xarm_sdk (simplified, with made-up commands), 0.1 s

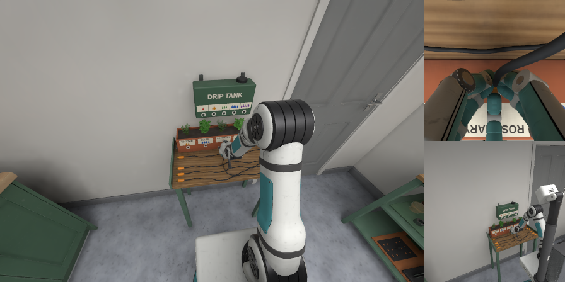R 658 2 49, 74 1 -67, 54 59 60, 11, tips 0 -10 148, 10 -3 148, 7 8 146, -12 16 145, -8 -3 149. Base. Camera 22 175 732, 72 -10 -68, -14 -99 0
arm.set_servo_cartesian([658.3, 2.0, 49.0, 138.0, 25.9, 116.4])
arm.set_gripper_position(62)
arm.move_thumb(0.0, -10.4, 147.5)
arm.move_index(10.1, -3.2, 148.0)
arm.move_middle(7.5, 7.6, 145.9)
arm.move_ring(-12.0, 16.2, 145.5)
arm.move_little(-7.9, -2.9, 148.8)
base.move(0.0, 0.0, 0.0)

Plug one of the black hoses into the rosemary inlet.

arm.set_servo_cartesian([664.5, 1.8, 50.9, 138.0, 25.9, 116.4])
arm.set_gripper_position(0)
arm.move_thumb(0.0, -2.7, 143.5)
arm.move_index(0.3, 0.0, 141.8)
arm.move_middle(1.0, 2.0, 141.7)
arm.move_ring(-8.4, 12.1, 143.3)
arm.move_little(3.8, 1.3, 142.4)
base.move(0.2, 0.0, 0.0)
